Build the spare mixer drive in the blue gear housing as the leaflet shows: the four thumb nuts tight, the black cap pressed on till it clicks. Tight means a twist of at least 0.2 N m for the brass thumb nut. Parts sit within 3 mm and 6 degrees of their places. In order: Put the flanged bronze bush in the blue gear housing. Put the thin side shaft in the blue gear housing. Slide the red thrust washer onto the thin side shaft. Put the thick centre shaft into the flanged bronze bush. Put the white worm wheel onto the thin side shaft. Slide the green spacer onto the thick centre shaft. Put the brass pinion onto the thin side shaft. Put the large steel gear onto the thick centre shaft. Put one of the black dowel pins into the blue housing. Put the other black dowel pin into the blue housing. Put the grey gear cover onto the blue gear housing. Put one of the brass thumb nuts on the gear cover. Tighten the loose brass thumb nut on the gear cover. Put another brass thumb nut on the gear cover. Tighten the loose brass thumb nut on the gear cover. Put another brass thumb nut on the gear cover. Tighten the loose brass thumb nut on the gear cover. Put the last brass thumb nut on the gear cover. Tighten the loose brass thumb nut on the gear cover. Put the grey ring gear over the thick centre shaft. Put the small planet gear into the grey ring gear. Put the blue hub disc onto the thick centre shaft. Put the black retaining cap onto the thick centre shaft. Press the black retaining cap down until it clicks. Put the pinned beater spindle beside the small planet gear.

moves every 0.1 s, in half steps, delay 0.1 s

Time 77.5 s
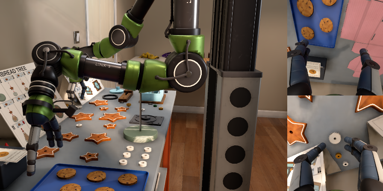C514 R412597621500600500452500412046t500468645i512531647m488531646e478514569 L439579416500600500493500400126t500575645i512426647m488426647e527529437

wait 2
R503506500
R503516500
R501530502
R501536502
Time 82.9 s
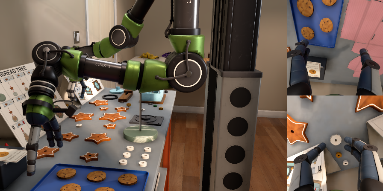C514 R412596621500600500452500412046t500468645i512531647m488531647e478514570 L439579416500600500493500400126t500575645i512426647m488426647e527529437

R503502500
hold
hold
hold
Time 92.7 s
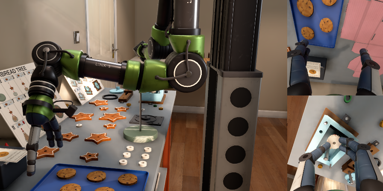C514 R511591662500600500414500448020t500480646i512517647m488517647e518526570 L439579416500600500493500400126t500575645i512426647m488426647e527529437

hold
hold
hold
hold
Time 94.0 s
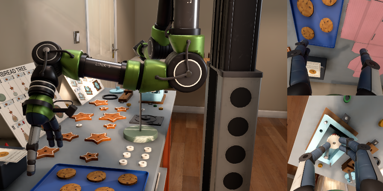C514 R511590663500600500414500448020t500480646i512517647m488517647e518526570 L439579416500600500493500400126t500575645i512426647m488426647e527529437

R502504499
R502504499
hold
R503502497
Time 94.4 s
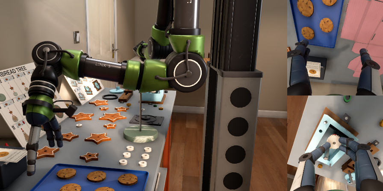C514 R511591663500600500414500448020t500480646i512517647m488517647e518526571 L439579416500600500493500400126t500575645i512426647m488426647e527529437

hold
hold
R502498499
R502494499
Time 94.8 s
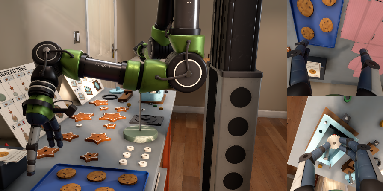C514 R511591663500600500414500448020t500480646i512517647m488517647e518526571 L439579416500600500493500400126t500575645i512426647m488426647e527529437

R502490499
R502488499
hold
hold
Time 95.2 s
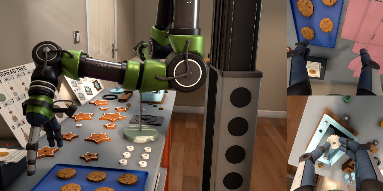C514 R511591663500600500414500448020t500480646i512517647m488517647e518526570 L439579416500600500493500400126t500575645i512426647m488426647e527529437

R503496497
hold
hold
hold
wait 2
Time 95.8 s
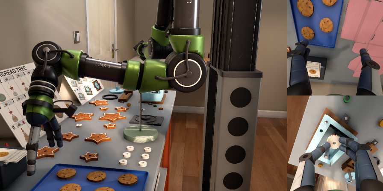C514 R511590663500600500414500448020t500480646i512517647m488517647e518526570 L439579416500600500493500400126t500575645i512426647m488426647e527529437

hold
R502500496
R503500495
R505502493
R503502495
R503504497
R502504499
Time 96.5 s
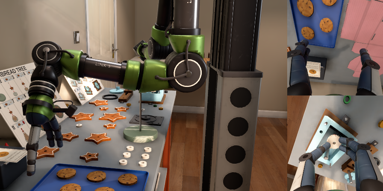C514 R511590662500600500414500448020t500480646i512517647m488517647e518526570 L439579416500600500493500400126t500575645i512426647m488426647e527529437

R502504499
R502504499
hold
R502502499
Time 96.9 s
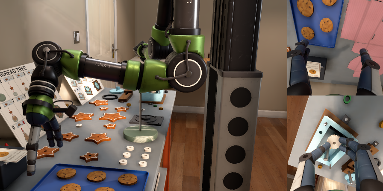C514 R511591662500600500414500448020t500480646i512517647m488517647e518526570 L439579416500600500493500400126t500575645i512426647m488426647e527529437

hold
hold
hold
R503502497
R503506497
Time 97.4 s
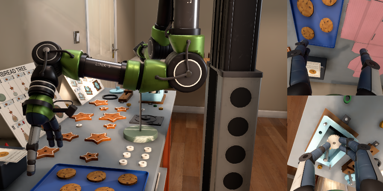C514 R511592662500600500414500448020t500480646i512517647m488517647e518526570 L439579416500600500493500400126t500575645i512426647m488426647e527529437

R503510497
R502512499
R502510499
R502508499
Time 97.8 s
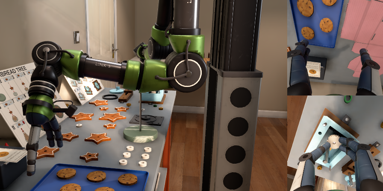C514 R511593662500600500414500448020t500480646i512517647m488517647e518526570 L439579416500600500493500400126t500575645i512426647m488426647e527529437

hold
hold
hold
hold
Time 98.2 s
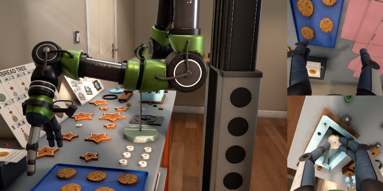C514 R511595662500600500414500448020t500480646i512517647m488517647e518526570 L439579416500600500493500400126t500575645i512426647m488426647e527529437

Rt500506498i500496498m500496498
Rt500502499i500500499m500500499
Rt500498500i500504500m500504500
Rt500497500i500505500m500505500
Rt500496500m500505500
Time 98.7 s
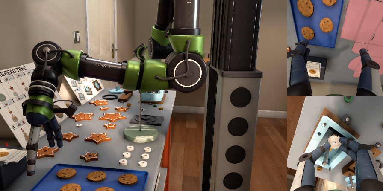C514 R511595662500600500414500448023t500479645i512519646m488519647e518526570 L439579416500600500493500400126t500575645i512426647m488426647e527529437

Rt500498500
R503496497m500501500
R502494499
R502486499
R502478499
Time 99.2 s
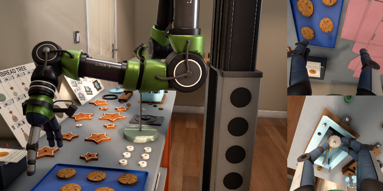C514 R511595662500600500414500448028t500476645i512522646m488522646e518526570 L439579416500600500493500400126t500575645i512426647m488426647e527529437

R503472497
R503470497
R503474497
R502480499
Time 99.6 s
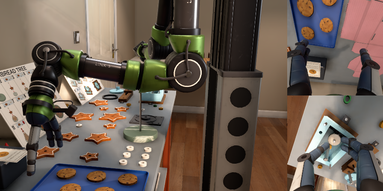C514 R511591662500600500414500448029t500476645i512523646m488522646e518526570 L439579416500600500493500400126t500575645i512426647m488426647e527529437

R502488499
hold
hold
hold
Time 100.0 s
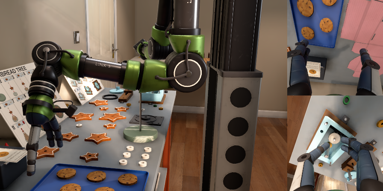C514 R511589662500600500414500448029t500476645i512523646m488522646e518526569 L439579416500600500493500400126t500575645i512426647m488426647e527529437

R503486495t500503500i500496500m500497500
R504476486t500505499i500497499m500496499
R507466465t500503500i500498500m500497500
R510466441t500505498i500496499m500496499
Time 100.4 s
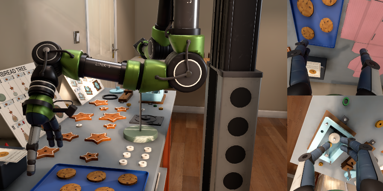C514 R511586661500600500414500448023t500480645i512520646m488520646e518526569 L439578416500600500493500400126t500575645i512426647m488426647e527529437

R515480410t500511496i500491498m500491498
R516498388t500501500i500499500m500499500
R516522382t500496502i500502501m500503501
R516542391
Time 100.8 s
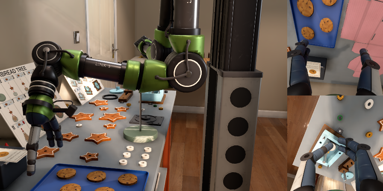C514 R513584647500600500414500448013t500485643i512516645m488515645e521528557 L439579416500600500493500400126t500575645i512426647m488426647e527529437

R514556419
R509560447
R506552473
R504542489
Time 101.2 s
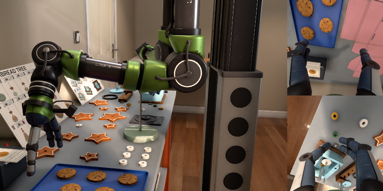C514 R515592634500600500414500448021t500481645i512518646m488519646e525529544 L440579416500600500493500400126t500575645i512426647m488426647e527529437

R502526496
R502516499
hold
hold
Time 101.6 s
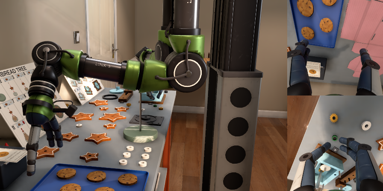C514 R515597634500600500414500448021t500481645i512518646m488519646e525529543 L439579416500600500493500400126t500575645i512426647m488426647e527529437

hold
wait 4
R502508499
R503518500
R503532500
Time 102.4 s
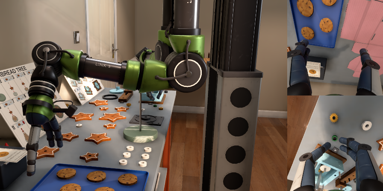C514 R515598634500600500414500448021t500481645i512518646m488519646e525529543 L440579416500600500493500400126t500575645i512426647m488426647e527529437

R503538500
R503536500
R501528502
R502518499
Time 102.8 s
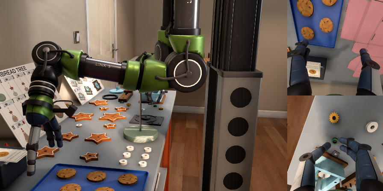C514 R515604634500600500414500448021t500481645i512518646m488519646e525529544 L439579416500600500493500400126t500575645i512426647m488426647e527529437

R502510499
R502504499
hold
hold
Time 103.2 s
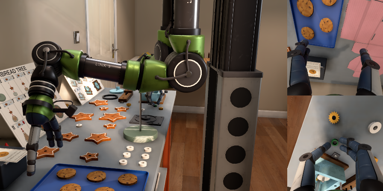C514 R515606634500600500414500448021t500481645i512518646m488519646e525529545 L439579416500600500493500400126t500575645i512426647m488426647e527529437

Rt500504500i500497500m500496500
Ri500496500
Rt500505500m500495500
Rt500505500i500496500m500495500
Rt500504500i500496500m500495500
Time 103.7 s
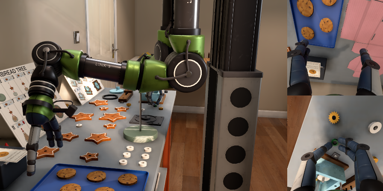C514 R515606634500600500414500448012t500485645i512515646m488515646e525529545 L439579416500600500493500400126t500575645i512426647m488426647e527529437

Rt500505500i500496500m500495500
Rt500505500i500496500m500495500
Rt500505500i500496500m500495500
Rt500505500i500496500m500495500
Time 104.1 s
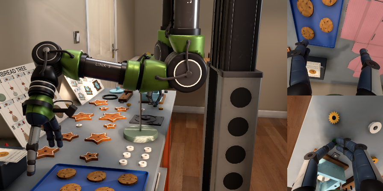C514 R515606634500600500414500448001t500491645i512510646m488509647e525529545 L439579416500600500493500400126t500575645i512426647m488426647e527529437

Ri500496500m500496500
Rt500502499i500499499m500498499
Rt500505497i500497498m500496498
Rt500507497i500495498m500494498
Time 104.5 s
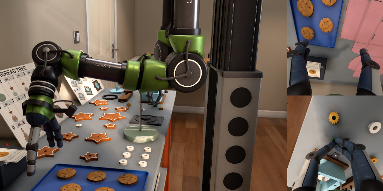C514 R515605634500600500414500448000t500493646i512508646m488506647e525529545 L439579416500600500493500400126t500575645i512426647m488426647e527529437

hold
R502496499
R502492499
R502486499m500497498
R502480499
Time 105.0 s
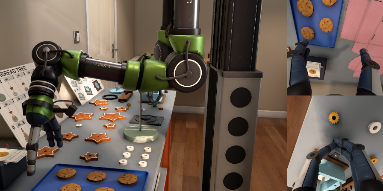C514 R515605634500600500414500448000t500496644i512506646m488504647e525529545 L439579416500600500493500400126t500575645i512426647m488426647e527529437

R502476499t500501499i500499500m500498499
R502470499
R503468500
R503466500t500502500
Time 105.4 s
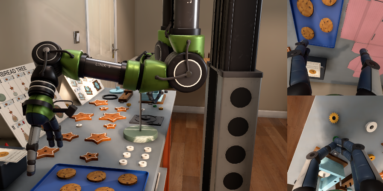C514 R515602634500600500414500448000t500495644i512506646m488505646e525529544 L439579416500600500493500400126t500575645i512426647m488426647e527529437

R501470502
R502476499
R502482499t500502499
hold
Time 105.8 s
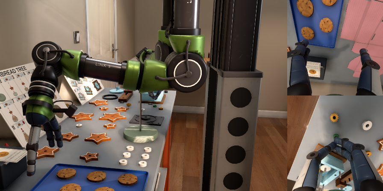C514 R515597634500600500414500448000t500496645i512506646m488505646e525529543 L440579416500600500493500400126t500575645i512426647m488426647e527529437

Rt500502499
hold
hold
R502494499t500500499i500500499m500499500
Rt500494500i500505500m500505500
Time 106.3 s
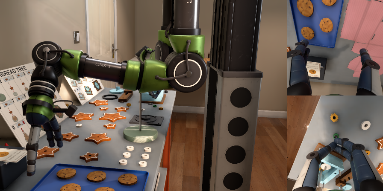C514 R515596634500600500414500448000t500496645i512506646m488505646e525529543 L439579416500600500493500400126t500575645i512426647m488426647e527529437

R502502499t500487501i500511501m500512500
R502512499t500486501i500512501m500514500
R503514500
R501510502t500495500
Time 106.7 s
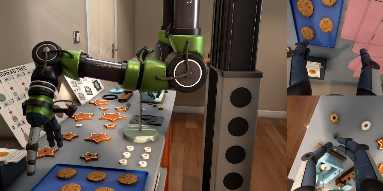C514 R515596634500600500414500448015t500483645i512516646m488516646e525529543 L440579416500600500493500400126t500575645i512426647m488426647e527529437

hold
hold
R502500499
hold
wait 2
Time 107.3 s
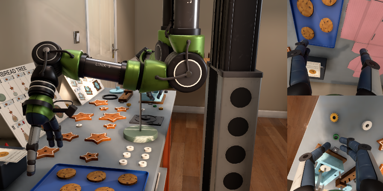C514 R515597634500600500414500448022t500480645i512519647m488519646e525529543 L439579416500600500493500400126t500575645i512426647m488426647e527529437

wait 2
R500508494
R501516492
R499530490499500498500
R499538493
R499538496
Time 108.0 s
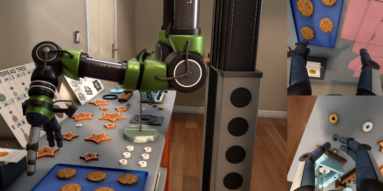C514 R515600633500600500414500448022t500480645i512519647m488519646e525529543 L440579416500600500493500400126t500575645i512426647m488426647e527529437

R502530499
R503518500
R503510500
hold
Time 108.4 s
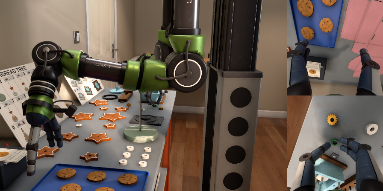C514 R515605633501600499414500448022t500480645i512519647m488519646e525529544 L439579416500600500493500400126t500575645i512426647m488426647e527529437

R502502499
R502500499
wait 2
Rt500505500i500495500m500495500
hold
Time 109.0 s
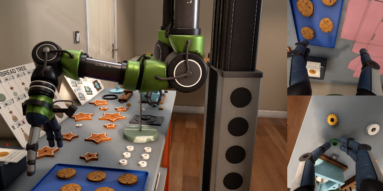C514 R515606633501600500414500448022t500480645i512519647m488519646e525529544 L439579416500600500493500400126t500575645i512426647m488426647e527529437

Rt500505500i500495500m500495500
Rt500505500i500495500m500495500
Rt500505500i500495500m500495500
Rt500505500i500495500m500495500
